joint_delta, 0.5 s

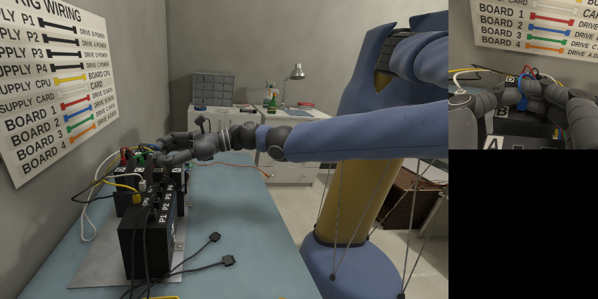R joints 84 15 118 117 -18 -42 6, 283 -1039 985, 1 -97 -24, -100 -3 8, 0, tips 0 -14 158, 15 4 158, -15 14 161. Torso joints 685. Base. Camera 787 -902 1231, -91 9 -41, 7 100 7

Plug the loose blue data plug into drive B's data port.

R501497501496509517491499t500510495i500497498m500488494 B500500500
